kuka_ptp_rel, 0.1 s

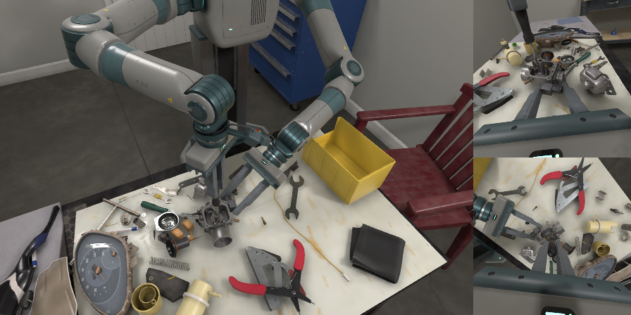R joints 101 46 -100 79 98 -89 -3, 691 -376 211, 0 0 -100, 57 -82 0, 19. L joints 61 -1 -80 69 -102 32 -22, 644 -317 50, 16 -84 -52, -98 -19 1, 54. Torso joints 652. Camera 1120 -538 815, -60 30 -74, 44 90 1

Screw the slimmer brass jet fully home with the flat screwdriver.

R: PTP_REL {A1 -0.36, A2 0.26, A3 0.68, A4 0.61, A5 -0.49, A6 -0.20, A7 -9.96}
R: GRIP(0.0)
L: GRIP(48.2)
